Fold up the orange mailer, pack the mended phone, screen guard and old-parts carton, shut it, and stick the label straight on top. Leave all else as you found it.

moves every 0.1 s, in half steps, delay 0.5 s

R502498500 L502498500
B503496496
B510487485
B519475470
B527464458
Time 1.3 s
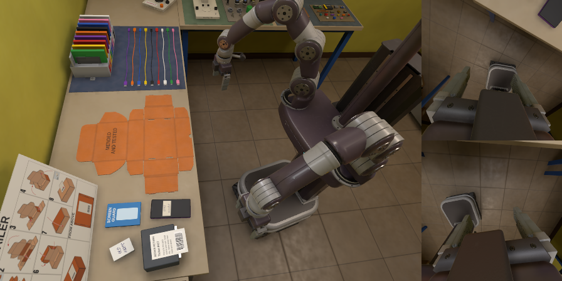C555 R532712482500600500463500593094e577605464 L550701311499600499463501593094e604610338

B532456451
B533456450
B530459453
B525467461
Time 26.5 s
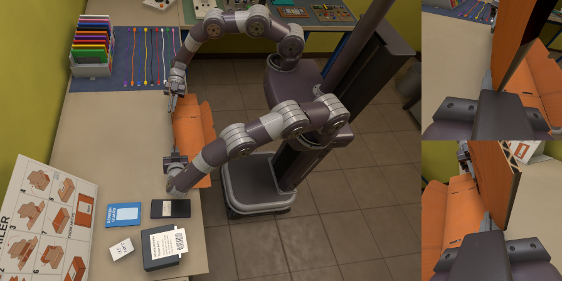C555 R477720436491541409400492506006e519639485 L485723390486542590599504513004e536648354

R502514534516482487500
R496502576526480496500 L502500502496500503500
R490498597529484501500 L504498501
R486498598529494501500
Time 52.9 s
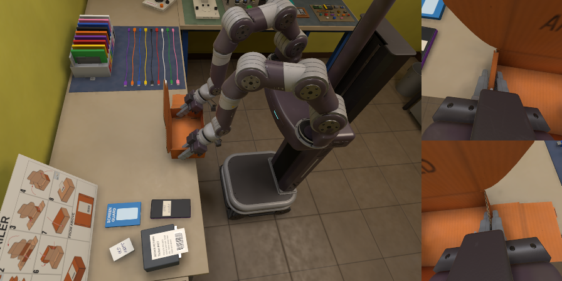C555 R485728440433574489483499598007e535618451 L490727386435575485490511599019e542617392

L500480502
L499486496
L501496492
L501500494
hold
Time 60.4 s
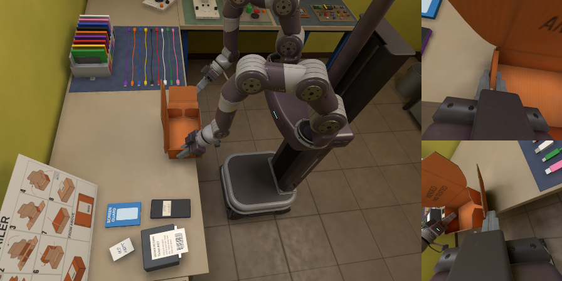C555 R501709461437562454494555583000e541603485 L488727386434574491491504600013e542617390

hold
hold
hold
R504498501
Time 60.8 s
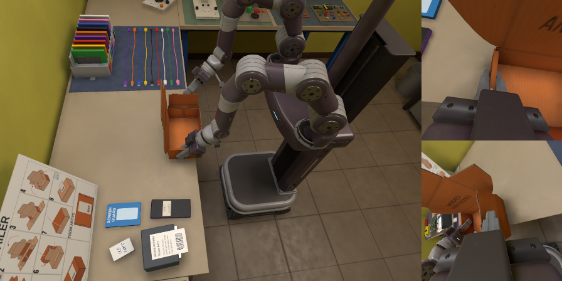C555 R492702447437562453494556582000e541599475 L488727386434574491492504600013e542617389

R504500501
hold
hold
R502498500
hold
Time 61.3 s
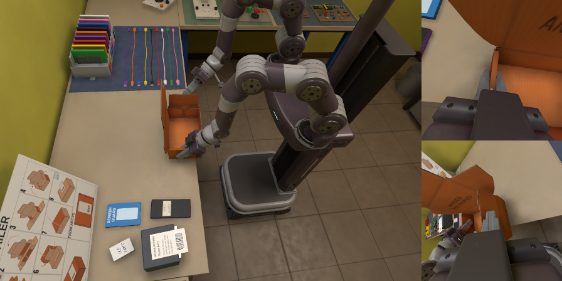C555 R492702447437561453494557582000e541599475 L488727386433574491492504600013e542617389

R488502486500498500500
R461508462500496500500
R453518451500494500516
R465530459
R481538473500500500526
R491544481
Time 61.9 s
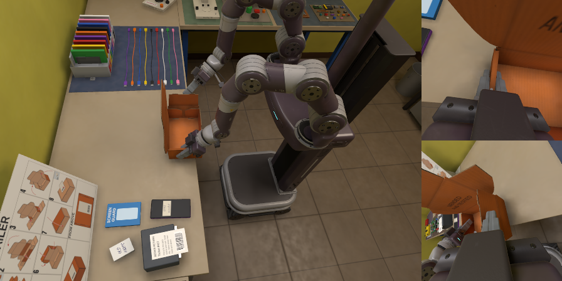C555 R492702447437561453493557582000e541600474 L488727386434574491492504600013e542617389

R496542487504500501516
R499542496514500502500
R500536500525500502500
R503530504533500503500
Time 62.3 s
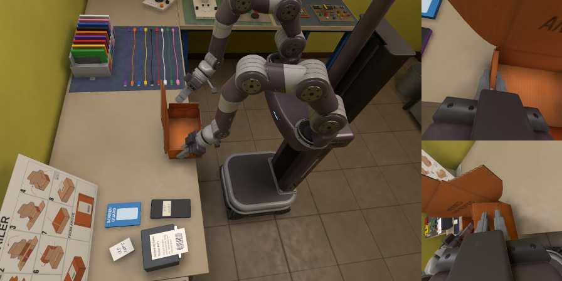C555 R483707438438561451491557582030e535606469 L488727386434574491492504600013e542617389

R503524504539500504493
R503518506543500505500
R503514506545500505500
R503514504545500503500
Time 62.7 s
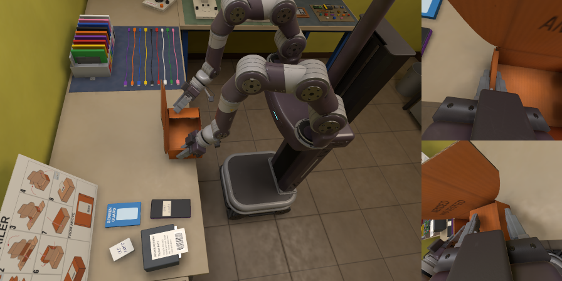C555 R482716436438564455491551585058e533613464 L488727386434574491492504600013e542617389

R503514504545502503500
R503514504547502504500
R503512506537500504500
R501508508518500501500
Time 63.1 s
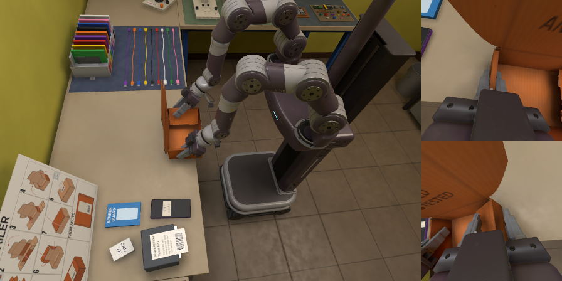C555 R482721437435572474489525596051e536613456 L488727386434574491491504600013e542617389

R500504512506500501487
R500500512
R500498510500502500477
R498498512500502500500
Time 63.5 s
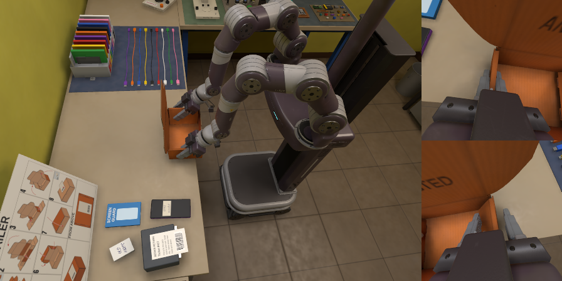C555 R482724437433574498489492599051e537615445 L488727386434574491492504600013e542617390

R498500514502502502490
R500500510502502502490
R501500506504500501490
R501500504504500501491
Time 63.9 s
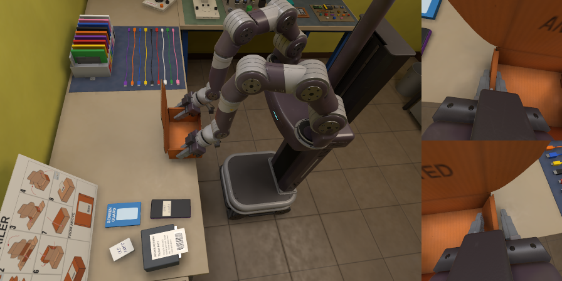C555 R482725438433574501489488599031e537616446 L488727387433574492492504600014e542617390

R501500504504502499492
R501500504504502499492
R499502506
R499506508504502501510
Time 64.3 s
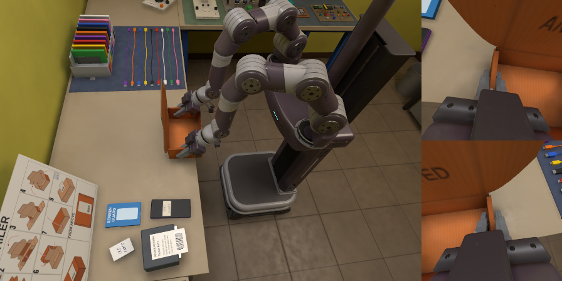C555 R482725439433574501489489599016e536616447 L488727386434574492492504600013e542617390

R499510508
R499516508
R501514506
R501512506504500499491
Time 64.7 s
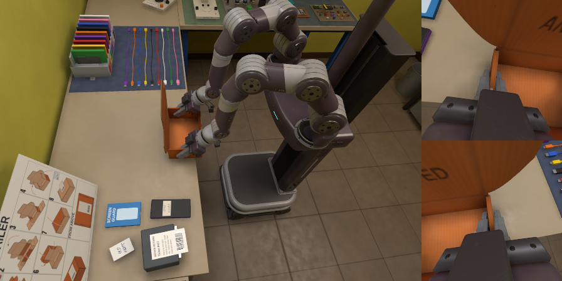C555 R482725439433574500489490599015e536616447 L488727386434574492492504600013e542617390

R501514506
R501516508
R501516508
hold
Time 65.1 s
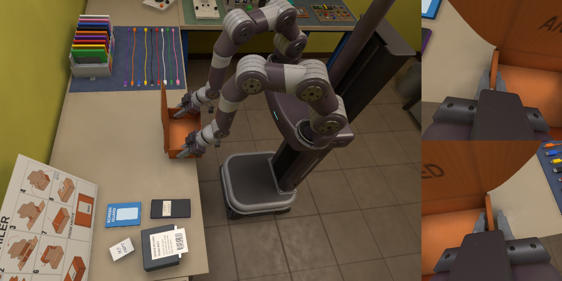C555 R482727440432574501489489599026e536617447 L488727386434574492492504600013e542617390

hold
R502518510
R500520512
R500522512
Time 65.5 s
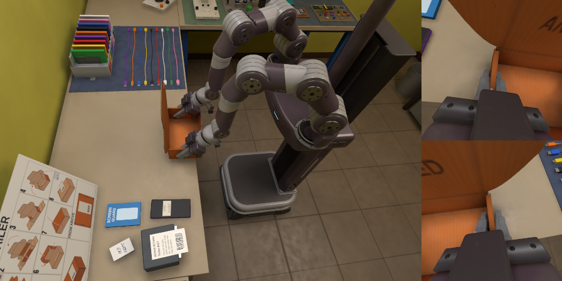C555 R482727439433575501488489599019e535618447 L488727386434574491492504600013e542617390

hold
hold
R500524514
R500526514
R500528514
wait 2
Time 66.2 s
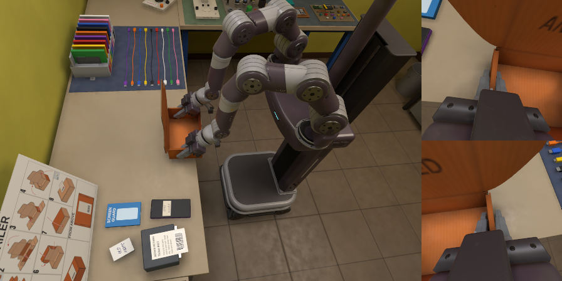C555 R482728439434575500488489599019e535618447 L488727386434574491492504600013e542617390

R501510508503502506503
R500494502
R500484502
R500480500
R499486504
R499494508
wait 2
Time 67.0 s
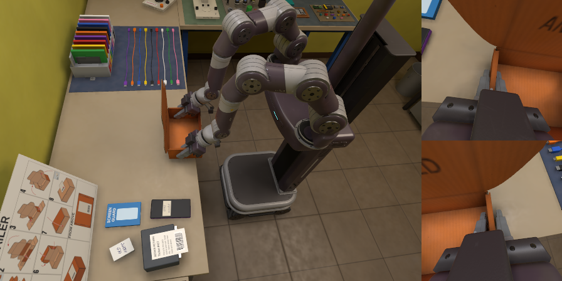C555 R482727440434575502489488599022e536617446 L488727386434574492492504600013e542617389

R501500504502502500477
hold
hold
R499498508502500502500
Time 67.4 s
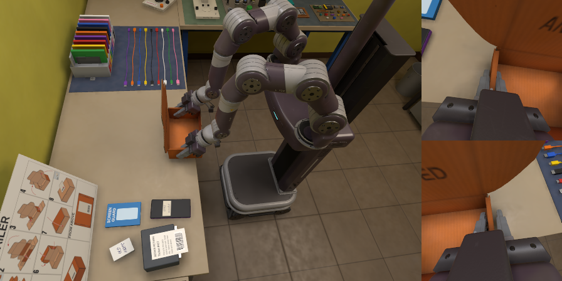C555 R482725440433574501489488599023e536616447 L488727386433574492492504600013e542617390

R499500508
R502506510
R502510512506502501510
R502514512
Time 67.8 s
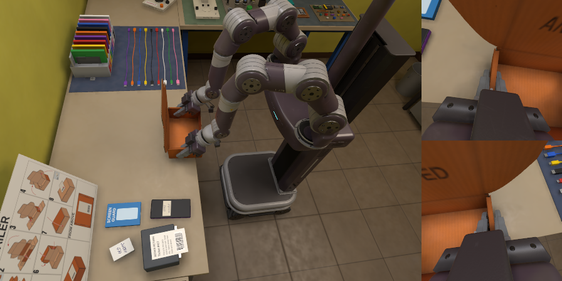C555 R482725440433574501489489599015e536616447 L488727387433574492492504600013e542617390

R499514506
R499512506504500501491
R501514506
R501516508
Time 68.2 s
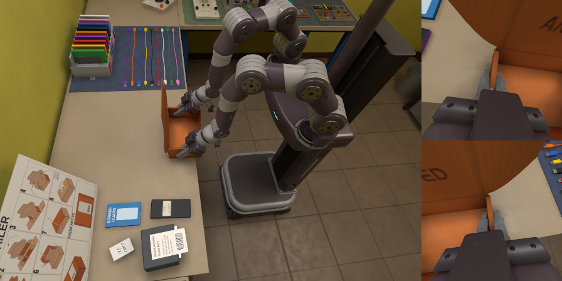C555 R482725440433574500489490599015e536616447 L488727387433574492492504600013e542617390

R499516508
hold
hold
hold
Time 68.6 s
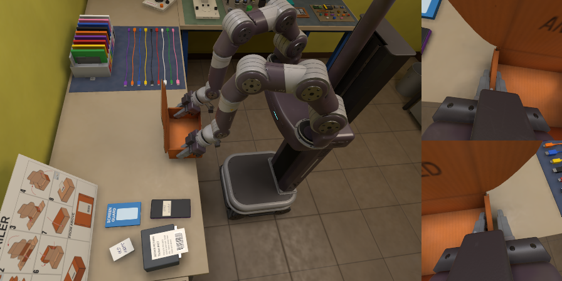C555 R482727440433574501488488599020e535618447 L488727386433574492492504600013e542617390

hold
R500504502496502501503
R499498496490502500500
R499496496492502501500
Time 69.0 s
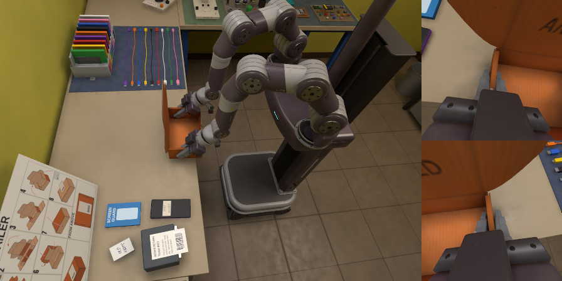C555 R482727440433574501488488599019e535618447 L488727386434574492492504600013e542617390

R500496498496500503478
hold
R500498500500500502500
hold
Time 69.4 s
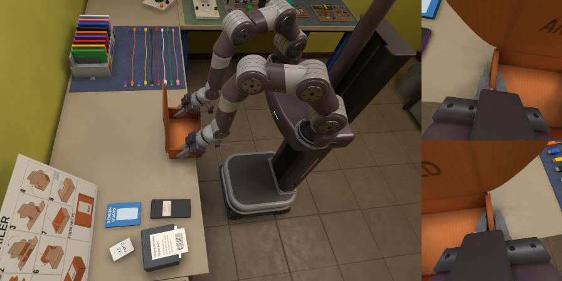C555 R482728440434575499489491599022e535617448 L488727386434574492492504600013e542617390

R498498500 L499498496
R486496500 L491496495
R473494498504498501500 L481494493496498499500
R463494498504496501500 L470496493496496499500
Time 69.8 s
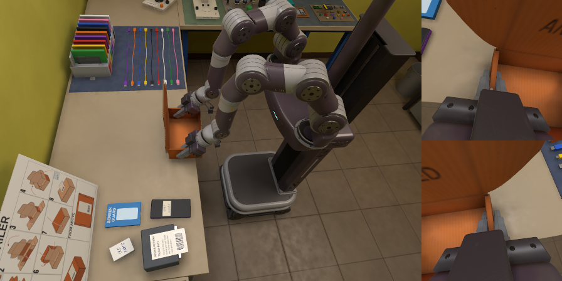C555 R482727439434575497489495599014e535617448 L488727386434574492492504600013e542617390

R459496497 L466498493
R461500496505498503500 L470500493494496501500
R467502497505498503500 L476502492
R482502501 L487502496
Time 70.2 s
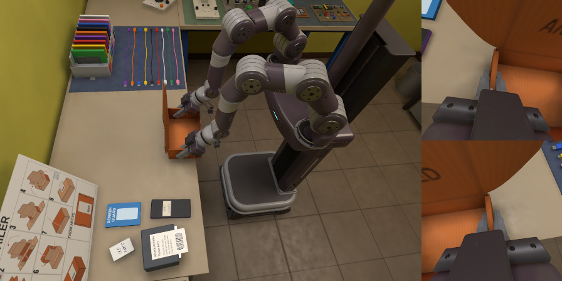C555 R480727438434575495488496599014e535617449 L487727386433574491492504600013e542617389

R494500503506500501520 L497500496496500499520
L502500498
hold
hold
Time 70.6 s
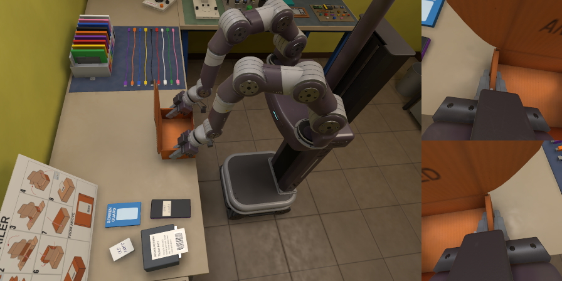C555 R471727437434575493486496599014e532620450 L480727385434574490489504599013e540619389

R504496499 L504496501
R514484502 L515484504
R531468503 L529468505
R545448503 L544448507
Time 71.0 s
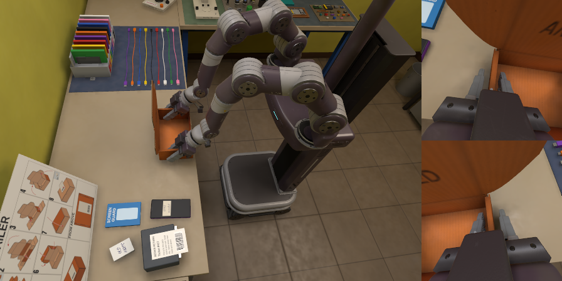C555 R470727437434575495485494599034e532620450 L479727384434575489488505599033e540619389

R555436503 L554436509
R561430502 L560432510
R557436503 L556434509
R535460502 L535458506e537462504
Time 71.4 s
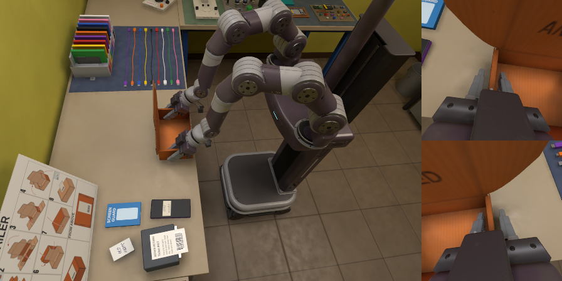C555 R472725437434575495485493599034e534616450 L481725385434575488489506599033e542615389

R512486502
R500498500500500500500 L500500500
R498498500500500502506 L501498496500500498540
R494492511497492507500 L536502474502502486540
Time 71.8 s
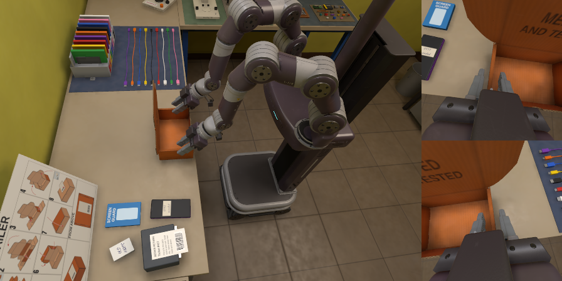C555 R484712438433574495485493599034e543602450 L492712387434574488489506599033e551601391

R487484522494482513500 L570504446505504471540
R484480527488478516500e484504551 L588506431508504462522
R482480525483478517500 L592508428506502461500
R480484528478478516500 L589510427503500459500
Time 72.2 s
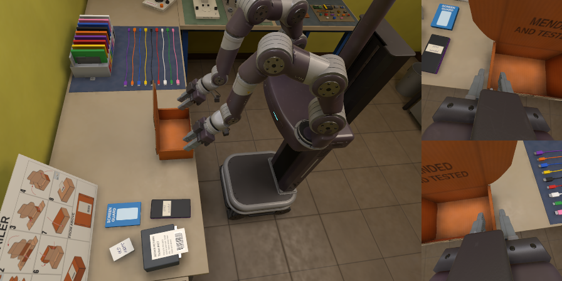C555 R486709438433574495485493599034e545601451 L495709387434574488489506599033e553599391

R480484528476478514500 L589510427503500459500
R482480527474478512500 L591508426503500459500
R482480525470478513500 L593508426501502459500
R482482525470476513500 L593508424506500461500
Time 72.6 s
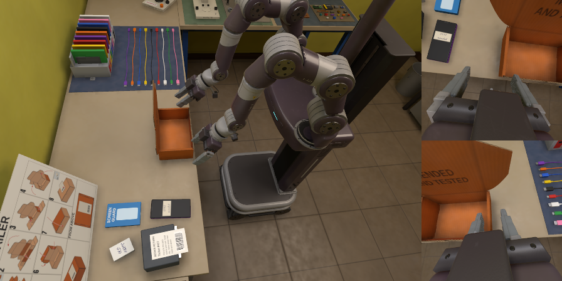C555 R483705443428567482474497596040e542601461 L509710376451587493492504600094e558593379

R482482525470472513500 L585506425510498464500
R482480525472466515500 L557504450510498476500
R484480527474462516500
R482482527481456517500 L508500499
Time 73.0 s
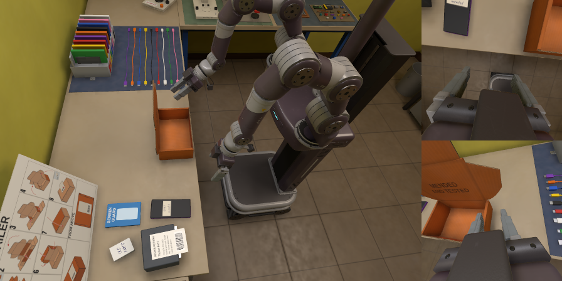C555 R478702448427554459458512590040e538605475 L528712360478597495494504600094e560590367

R482482527489448518500 L502498502
R482482527501440518500
R484482527511436518500
R484482525525432518500
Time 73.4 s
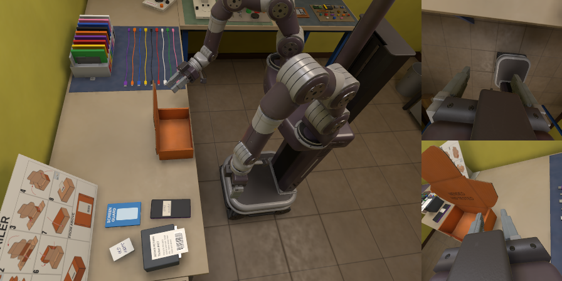C555 R474698454434536434438524575040e532614491 L543714348499600501494499600094e561590357

R484482525537432518500
R484482525551434516500
R483482523559440515500
R488486514542462509500
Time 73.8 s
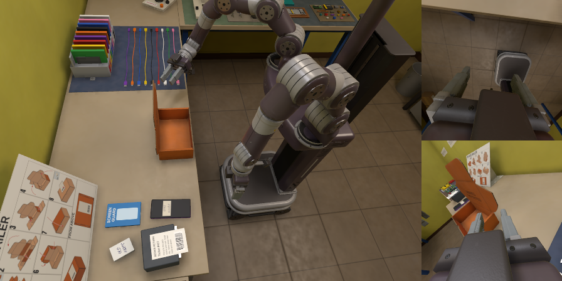C555 R469694460463525411411518542040e527624500 L543714348500600500494500600094e561590357

R496494503517488503500
R502498500
L502498500
hold
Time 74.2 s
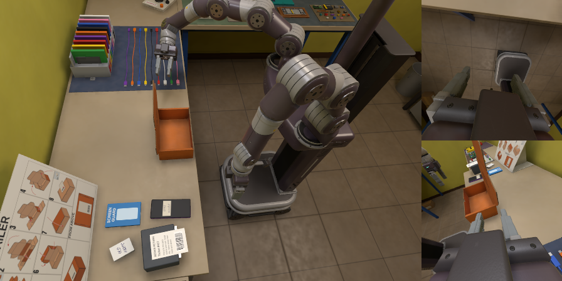C555 R466691466504551414400501497040e521629498 L543714348500600500494500600094e561590357

hold
R502496498
R501496496 L502500498
hold
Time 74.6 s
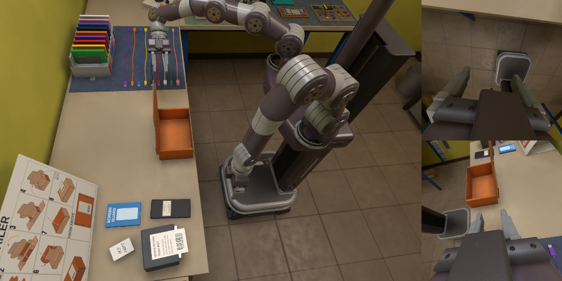C555 R464690467511562422401500486040e520630496 L543714348500600500494500600094e561590357

R504498497500498500500
hold
R502498500
B502500500
B510502500
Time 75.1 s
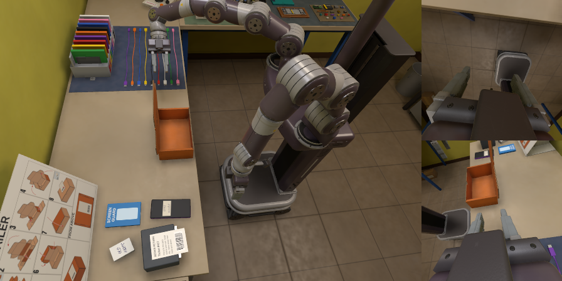C555 R464690467511562422401500486040e520629496 L543714348500600500494500600094e561590357

B522503500
B534505500
B544507500
B552508500
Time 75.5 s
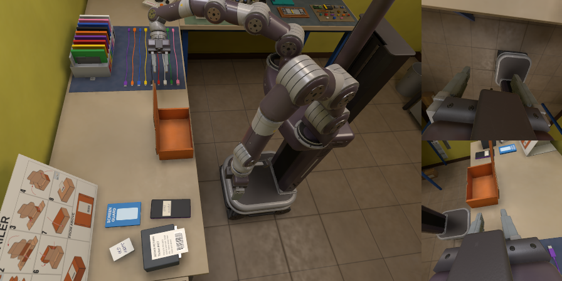C555 R464690467511562422401500485040e520630496 L543714348500600500494500600094e561590357

B556509500
B559509500
B558509500
B555508500
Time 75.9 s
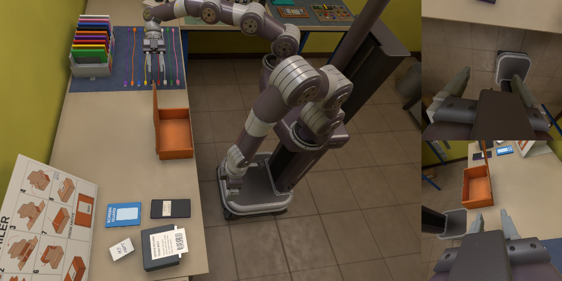C555 R454689464511562422401499485040e507630492 L533714345499600500494500600094e548590353

B549507500
B541506500
B531505500
B519503500
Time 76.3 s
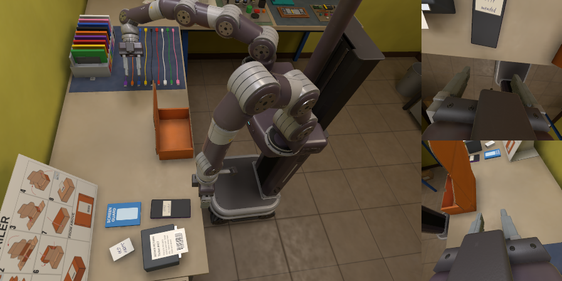C555 R430690456511562422401500485040e483630485 L508714337500600500494500600094e524590346

hold
hold
hold
hold
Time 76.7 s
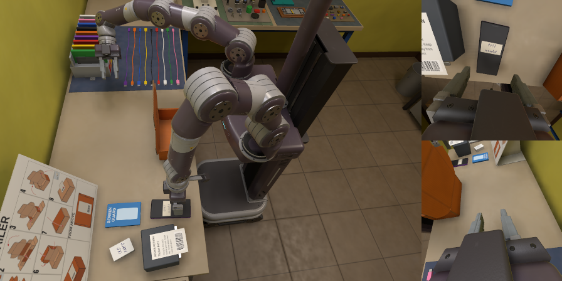C555 R410690450512562422401500485040e465629479 L489714331500600500494500600094e507590340

hold
hold
hold
hold
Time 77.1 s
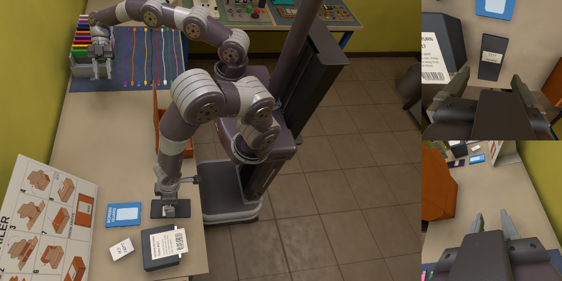C555 R408689450511562422401499485040e464629479 L487714331500600500494500600094e505590340

L499534496
L495570495
L495578495
L500564498
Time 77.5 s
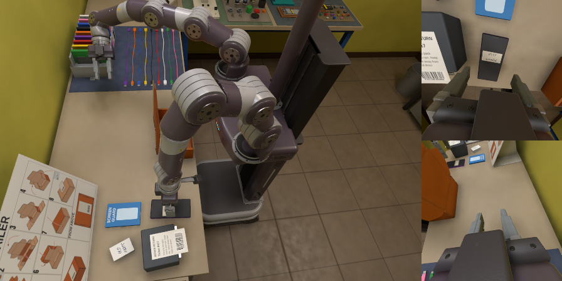C555 R408690449511562422401500485040e464630479 L486714331500600500494500600094e505590340

L504542499
L504526501
L502512500
hold
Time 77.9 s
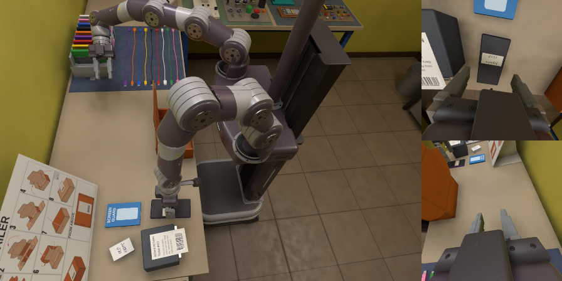C555 R408690450511562422401500485040e464630479 L486723330500600501494499600094e498600336

hold
hold
L502500502500500500473
hold
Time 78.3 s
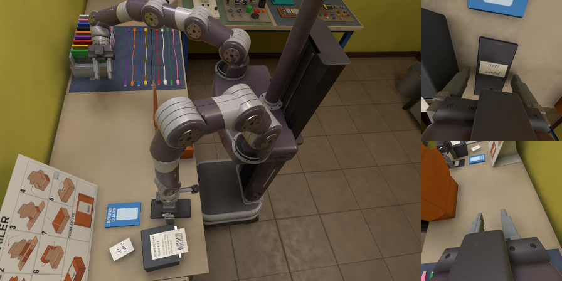C555 R408690450511562422401500485040e464630479 L486732330500600500494500600094e496607335

hold
L502498500
L502492500
L502480500
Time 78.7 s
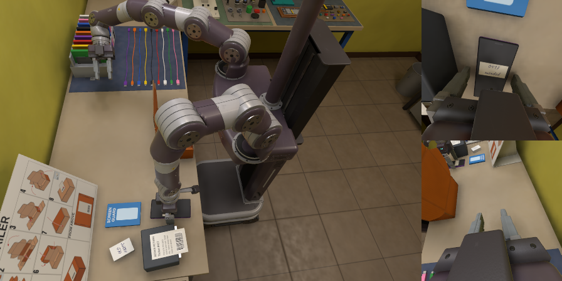C555 R408690450511562422401500485040e464630479 L485732330500600500494500600092e496607335

L500458500
L500432500
L502436500
L502464500
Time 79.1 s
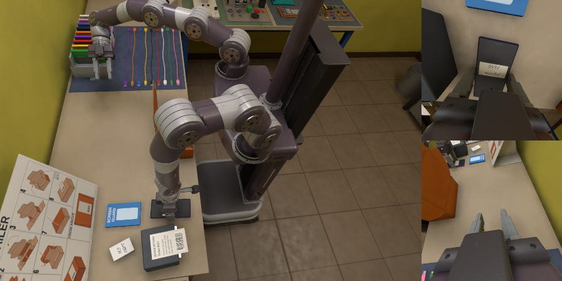C555 R408690449511562422401500485040e464630479 L486732330500600500494500600071e496606335

hold
hold
hold
L516484538500520500500
